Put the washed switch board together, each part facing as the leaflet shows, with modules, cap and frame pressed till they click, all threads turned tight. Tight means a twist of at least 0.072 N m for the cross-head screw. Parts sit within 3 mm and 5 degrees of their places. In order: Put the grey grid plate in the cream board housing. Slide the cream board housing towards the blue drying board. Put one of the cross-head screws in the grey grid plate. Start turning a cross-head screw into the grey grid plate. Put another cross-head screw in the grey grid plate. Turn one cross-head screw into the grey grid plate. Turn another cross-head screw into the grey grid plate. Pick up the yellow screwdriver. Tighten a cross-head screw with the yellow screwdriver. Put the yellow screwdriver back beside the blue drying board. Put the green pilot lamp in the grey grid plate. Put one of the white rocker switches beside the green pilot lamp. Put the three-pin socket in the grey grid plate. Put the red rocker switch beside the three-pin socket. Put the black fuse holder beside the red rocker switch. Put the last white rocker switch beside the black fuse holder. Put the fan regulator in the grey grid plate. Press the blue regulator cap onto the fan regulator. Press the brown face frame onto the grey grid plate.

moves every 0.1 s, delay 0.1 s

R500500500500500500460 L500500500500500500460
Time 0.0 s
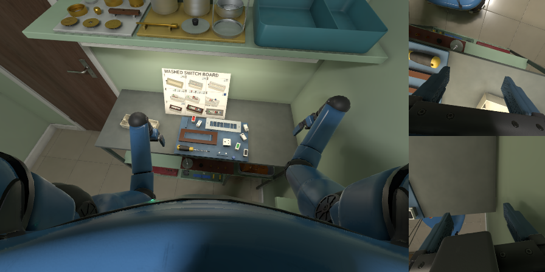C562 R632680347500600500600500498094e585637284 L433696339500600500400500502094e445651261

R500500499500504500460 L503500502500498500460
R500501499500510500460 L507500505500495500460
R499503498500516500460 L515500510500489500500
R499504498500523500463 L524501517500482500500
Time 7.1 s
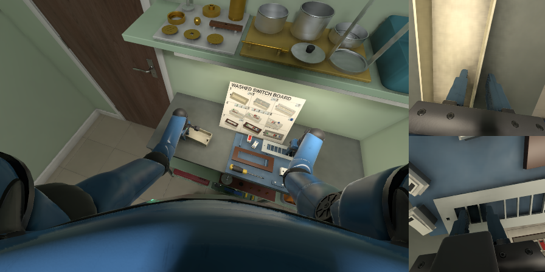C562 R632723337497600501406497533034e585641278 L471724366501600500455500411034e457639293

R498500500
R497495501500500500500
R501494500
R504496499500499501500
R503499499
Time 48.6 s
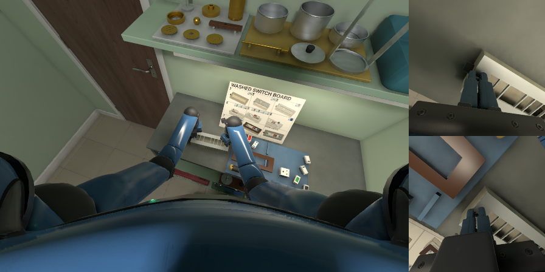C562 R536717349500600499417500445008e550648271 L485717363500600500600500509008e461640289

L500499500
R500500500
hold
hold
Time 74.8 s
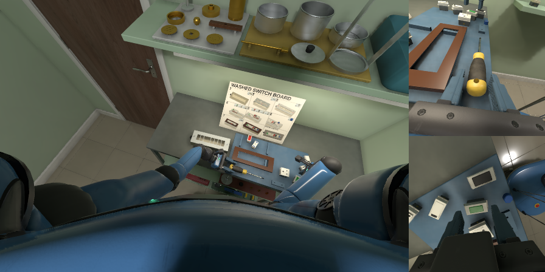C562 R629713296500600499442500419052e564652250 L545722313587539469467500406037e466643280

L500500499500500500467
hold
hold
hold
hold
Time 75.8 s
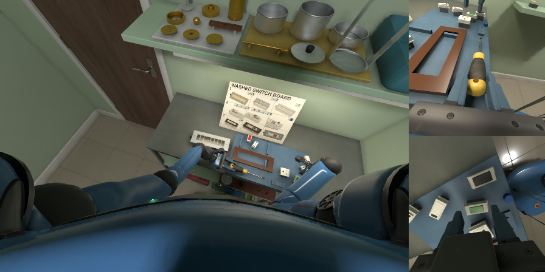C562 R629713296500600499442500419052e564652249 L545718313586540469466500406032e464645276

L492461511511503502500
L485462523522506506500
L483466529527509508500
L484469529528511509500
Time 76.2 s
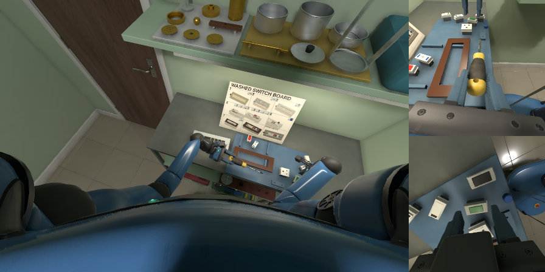C562 R629713296500600500442500419052e564652250 L540701320581553475459519411032e458649267

L487470528528512509500
L489471526527513510500
L492471524527514512500
L494472522526515512500
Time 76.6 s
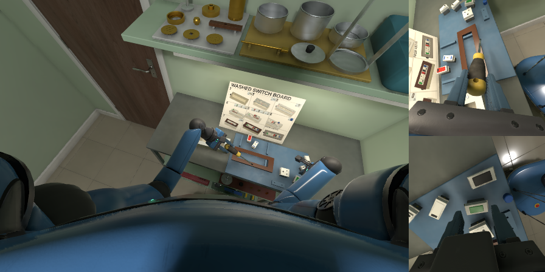C562 R629713296500600499442500419052e564652250 L534688332567573487439545434032e458649267

L496473520524516513500
L497475517523517514500
L500476516522517515500
L502479514521518516500
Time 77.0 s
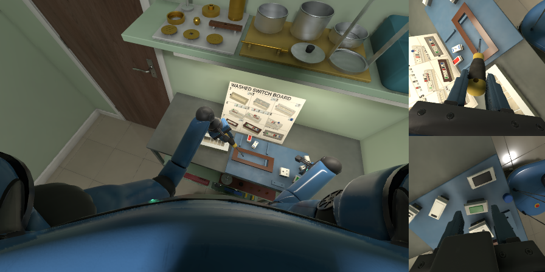C562 R629713296500600499442500419052e564652250 L532677340549587503417547470032e463647272

L503482512520519517500
L504484511518519517500
L505487509517518518500
L506491507515517518500
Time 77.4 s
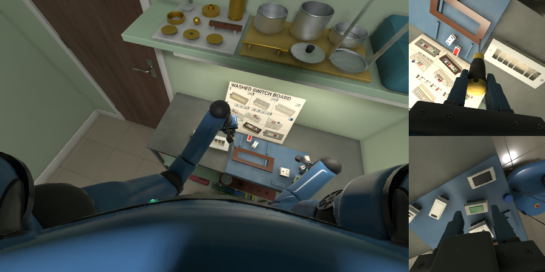C562 R629713296500600499442500419052e564652250 L534669346528594519404526508032e470644276

L506496506512515516500
L505502504509512513500
L503506502506508507500
L500508501502503503500
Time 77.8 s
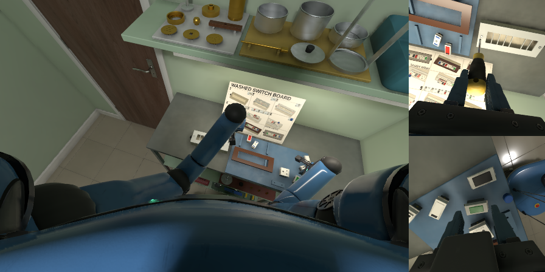C562 R629713296500600499442500419052e563652250 L536669348511594532405500532032e477642276

L499505500
hold
L500500499
hold
L500500500
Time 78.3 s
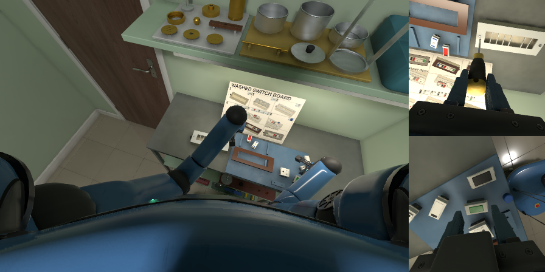C562 R629713296500600499442500419052e564652250 L536671348510594532405500532032e477642276

L500503501499500499500
L500506501498500499500
L499507500
L500507499
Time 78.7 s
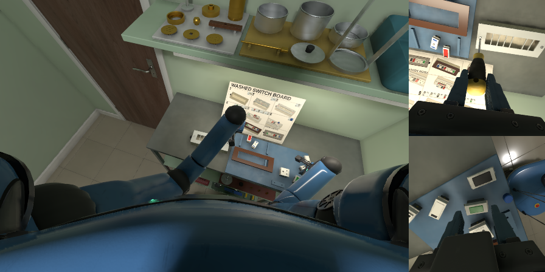C562 R629713296500600499442500419052e564652250 L536672349511595530405501532032e477642276

L500507498
L499509497
L499510498
R500500501 L499510499
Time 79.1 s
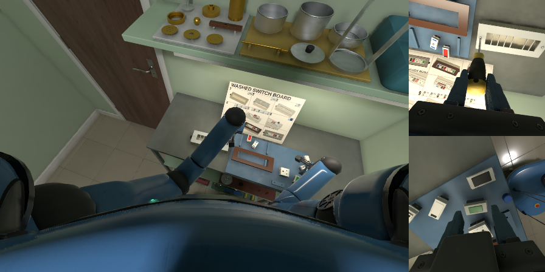C562 R629713296500600500442500419052e564652251 L536673349512594532405501532032e476642276

hold
hold
L499510500498508501500
L498510499498517501500
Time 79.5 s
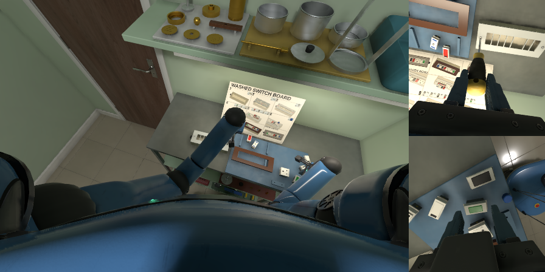C562 R629713296500600500442500419052e564652250 L536673349512594532406501534032e476643276

L498510499498520501500
L498509500498520501500
L498509500498520501500
L498509500498520501500
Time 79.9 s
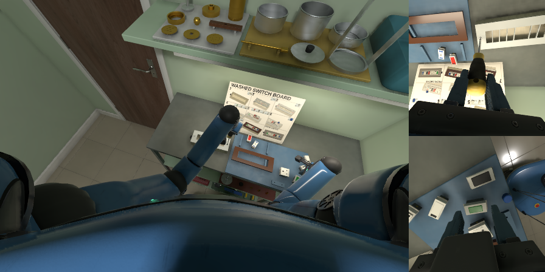C562 R629713296500600500442500419052e564652250 L536673349521594526420501560032e474643276

L499509500499521502500
L499509500499521502500
L498509500499521502500
L498509500499520502500
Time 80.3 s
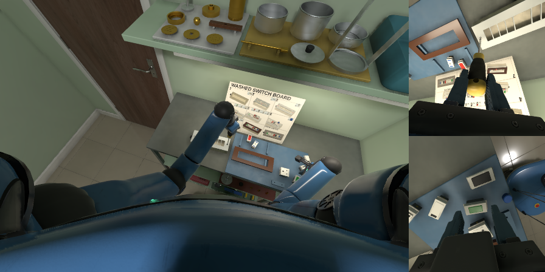C562 R629713296500600500442500419052e564652250 L536673349528594519441501581032e473643278

L498509500499513502500
hold
L499509500
hold
L499508500
L499502500
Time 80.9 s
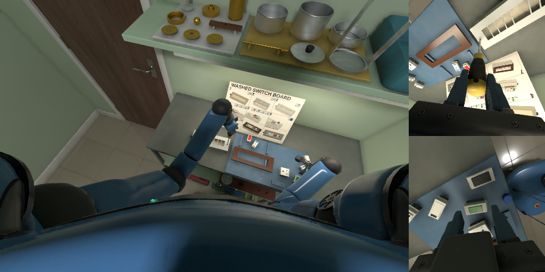C562 R629713296500600500442500419052e564652250 L536673349530594515453501588032e473642280

L498495500499500501500
L492485504499495501500
L482478508499488502500
L470484512498479502500
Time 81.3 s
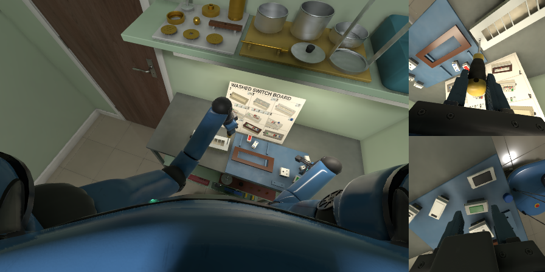C562 R629713296500600499442500419052e563652249 L534671349528595514450502587032e472642280

L461494514498473502500
L457500515499471502500
L456501515499470502500
L456500514500470501500
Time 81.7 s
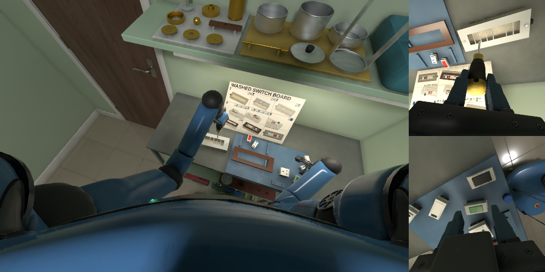C562 R629713296500600500442500419052e564652250 L516667356517596521418502558032e468643281

L455499512501470501500
L455499509502471501500
L457499507503473500500
L464502505503477499500
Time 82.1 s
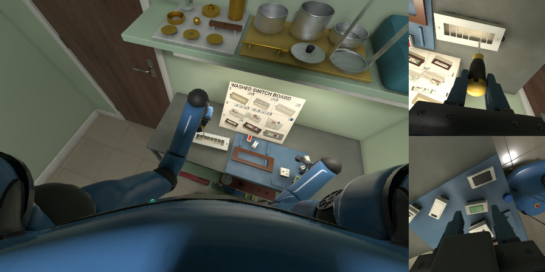C562 R629713296500600499442500419052e564652249 L498667361506596527402500521032e463644279

L472504504503482499500
L484508502502490500500
L494509501
L499505500500499500500
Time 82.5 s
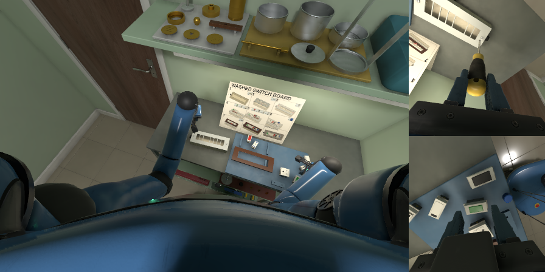C562 R629713296500600500442500419052e564652250 L486669363499595532400501494032e460646276

hold
hold
hold
L499504502498499501500
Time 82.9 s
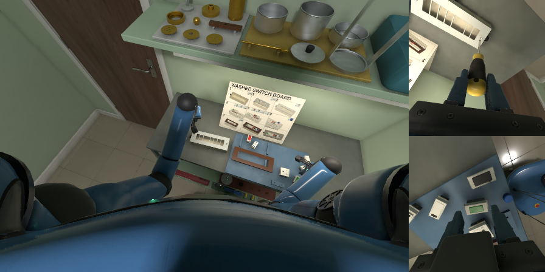C562 R629713296500600499442500419052e564652250 L485670363499595532400501493032e459647276

L497507504497497501500
L498508503
L500508500
L500507498
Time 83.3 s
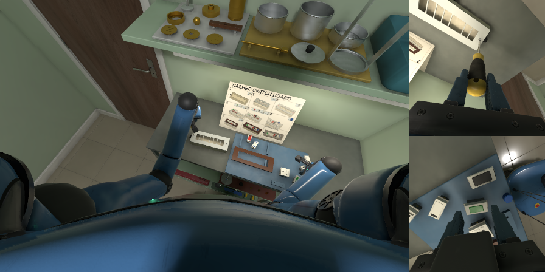C562 R629713296500600499442500419052e564652249 L484673364497595530401500490032e459646277

L500509496
hold
hold
hold
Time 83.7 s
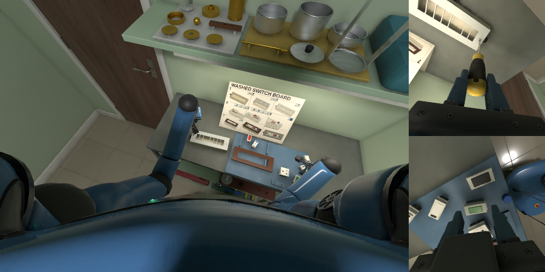C562 R629713297500600500442500419052e564652251 L485673364497595531400500490032e459647277

L499509500498508500500
L499509500498517500500
L498508499498520500500
L498509499498520500500
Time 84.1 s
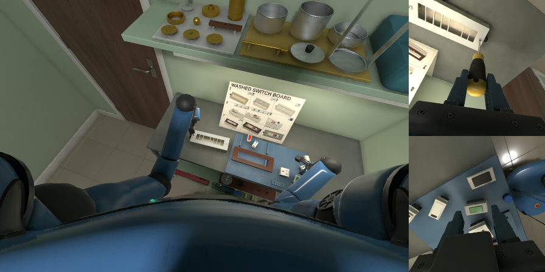C562 R629713296500600500442500419052e564652250 L484673364503595531400500510032e458647276

L498509499498520501500
L499508499499521501500
L499508500499521501500
L499508501498521501500
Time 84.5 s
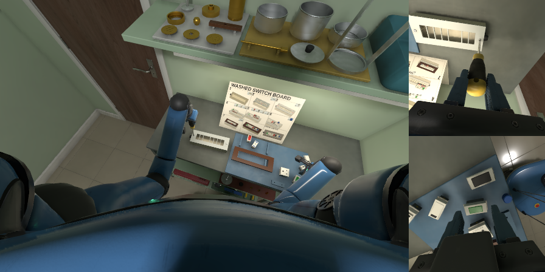C562 R629713296500600500442500419052e564652250 L484673364511595529407500536032e456647276

L498508500498521501500
L498508500499520501500
L499508500499513501500
hold
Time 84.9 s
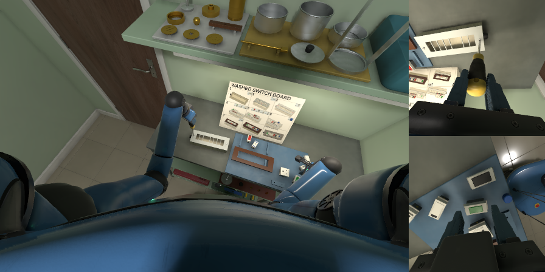C562 R629713296500600500442500419052e564652250 L484673364519595524420501560032e455647277

hold
L499508500499510501500
L499508500499519501500
L499508500499521501500
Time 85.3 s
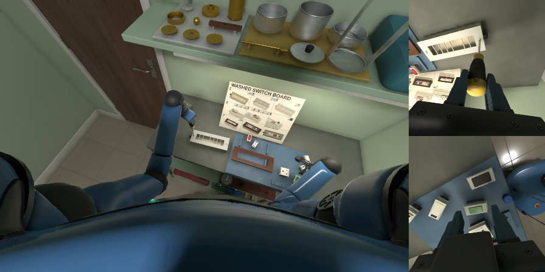C562 R629713296500600500442500419052e563652250 L484673364521595522427501568032e455646278

L498508500500520501500
L499508500500514501500
hold
hold
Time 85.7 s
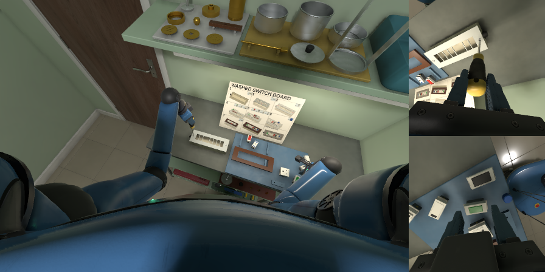C562 R629713296500600500442500419052e564652250 L483673364525595517443500582032e454645281

L500502500
L500495499499500501500
L504485498496496498500
L509478497493490494500
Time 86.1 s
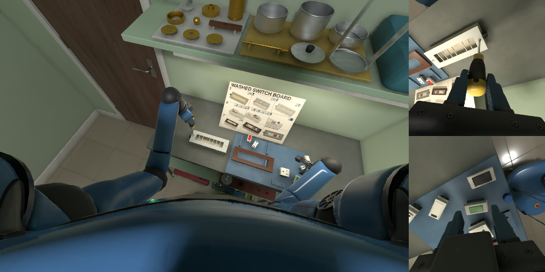C562 R629713296500600499442500419052e564652249 L484672363525596516443501582032e454645280

L514486493490483490500
L518499490486478487500
L520507489483477486500
L519510489482477486500
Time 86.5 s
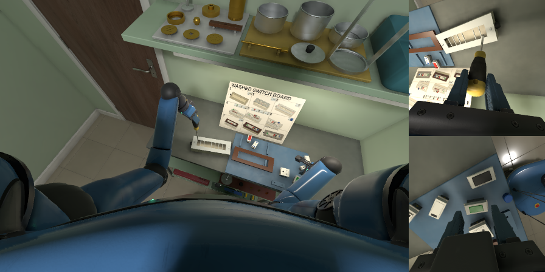C562 R629713296500600500442500419052e564652250 L492669360539592506423529556032e455644283

L519513488481477488500
L520515486480477489500
L521517484479478489500
L522518482478479490500
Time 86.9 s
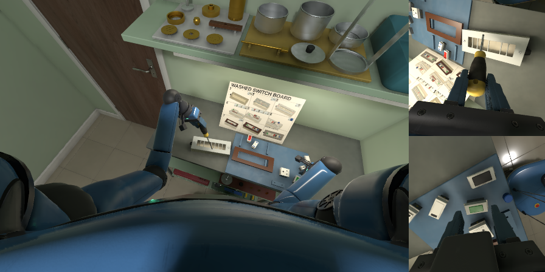C562 R629713296500600499442500419052e564652249 L500675354553585496417552520032e454645281

L522520481477480491500
L523521479477480492500
L525522477476481492500
L527524475474482492500
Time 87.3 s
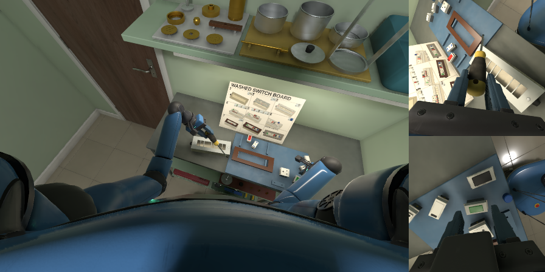C562 R629713296500600499442500419052e564652250 L510684345566574487426562474032e454647276

L528524474473483493500
L529524472473484494500
L531524470472485495500
L533524468472486496500
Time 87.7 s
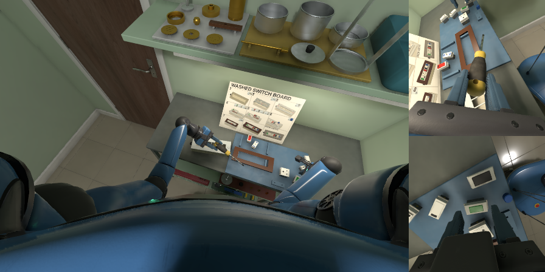C562 R629713296500600499442500419052e564652250 L523695333578559477444548433032e455648271

L535524466471487496500
L535524466471489496500
L533528469474491497500
L528532474478493497500
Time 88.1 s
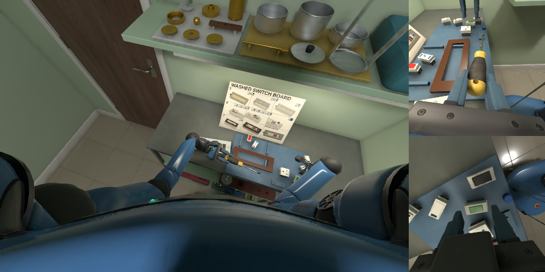C562 R629713296500600499442500419052e564652250 L538706319586542470461515409032e458649270

L517532485487496498500
L506529495496498500500
L500521500
L499512500
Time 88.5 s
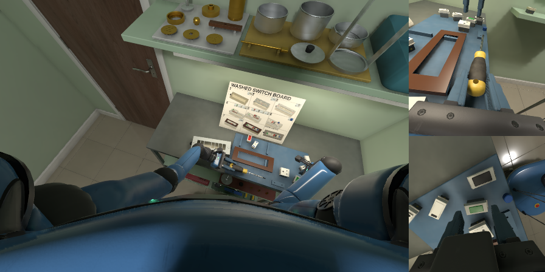C562 R629713296500600499442500419052e564652249 L544720313588535469467500406032e466643281

hold
hold
L500500499
hold
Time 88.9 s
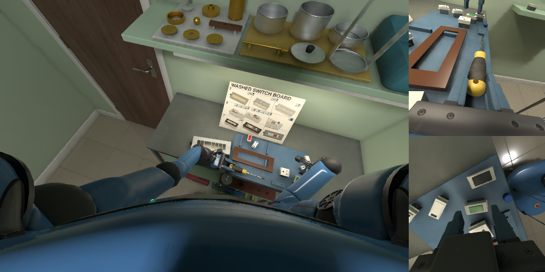C562 R629713296500600499442500419052e564652250 L544722313588536469466500406032e467642283

hold
R500503501500500500504 L500499501500500500518
R500507501
R501511500
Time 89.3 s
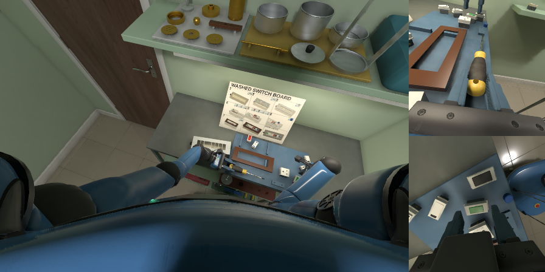C562 R629715296500600499441500419056e564652250 L544722313588536469466500406032e467642283

R501513500501500500500
R500511500 L500500499
R500507500
hold
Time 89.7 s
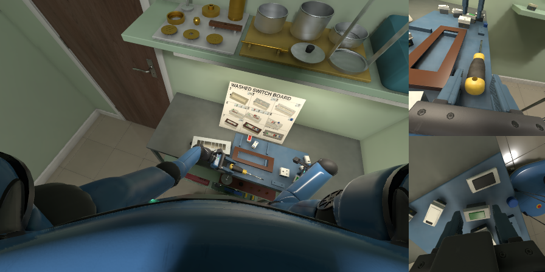C562 R629719296500600500442500419056e564652250 L544722313588536469466500406050e467642284

hold
hold
R499500500500500500474 L498496501
L495490502
L491483502
